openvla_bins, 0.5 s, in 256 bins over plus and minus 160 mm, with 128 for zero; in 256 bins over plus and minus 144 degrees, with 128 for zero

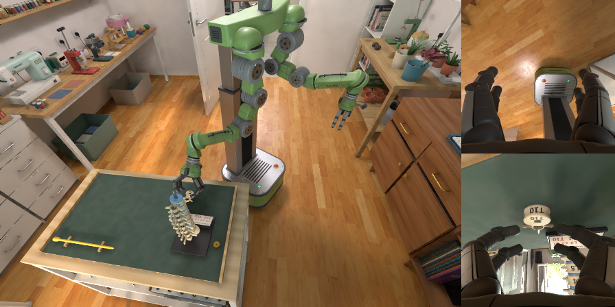R -204 191 978, -20 97 15, 93 23 -29, 52, tips 18 -34 133, 18 34 134, -18 34 134, -18 -34 134. L 645 -194 1215, 6 69 73, -63 59 -51, 126, tips 18 74 147, 18 -74 147, -18 -74 147, -18 74 147. Base. Camera 877, -6 -69 -72

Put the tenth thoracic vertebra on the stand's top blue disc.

128 139 138 128 128 128 69 128 133 127 128 123 126 128 123 126 128 133 126 128 128 128 128 128 128 255 128 128 128 128 128 128 128 128 128 128 128 128 128 128 128
